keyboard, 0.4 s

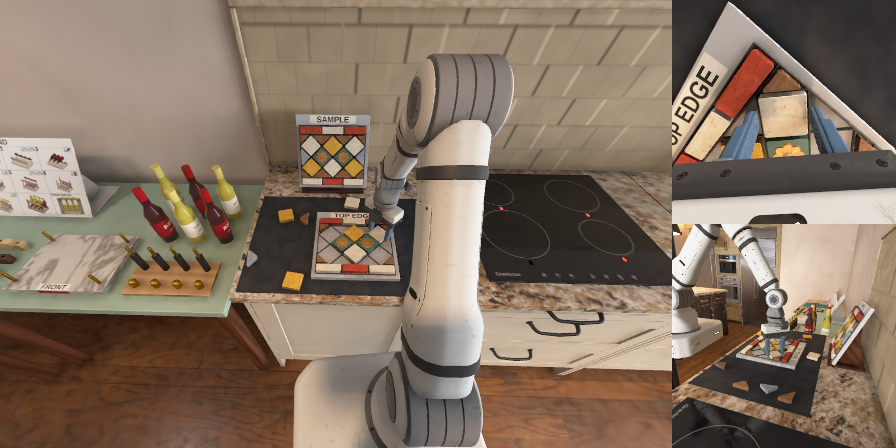R 139 653 547, -1 100 0, 68 0 -73, 55. Base. Camera 1603, 0 75 66, 100 0 0

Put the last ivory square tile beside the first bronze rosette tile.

> a21 r17 w42 q9 z3
